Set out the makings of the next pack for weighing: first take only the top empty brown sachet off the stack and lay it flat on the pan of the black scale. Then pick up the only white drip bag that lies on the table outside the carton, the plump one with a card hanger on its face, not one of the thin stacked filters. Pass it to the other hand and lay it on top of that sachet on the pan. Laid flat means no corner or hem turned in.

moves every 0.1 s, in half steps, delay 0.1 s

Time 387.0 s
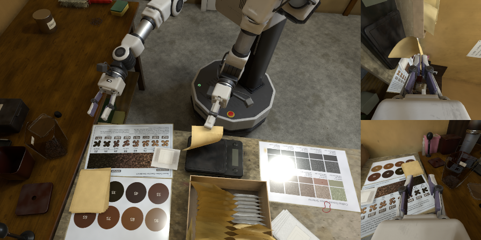C558 R437667358469524408405500532036e495640478 L527668348461525411489403477002e569577406

hold
L505490507
R508498512 L505490507497500500500
L505492507
L503494505
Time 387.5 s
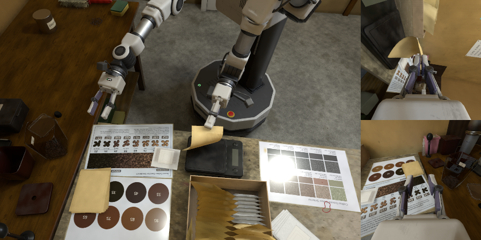C558 R438666359469524408405500532036e495640477 L528668348460522411491402480002e568579405

L502494504
L502494504497492500500
L500494506496476502500
L500492506493470502500
L500490506495476503500
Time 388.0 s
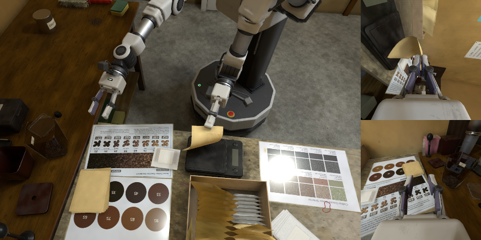C558 R438666359469524408405500532036e495640477 L527668349466521408492402481001e563580409

R505496510 L503490505495486506500
L503488505
hold
hold
L500492503496480505500
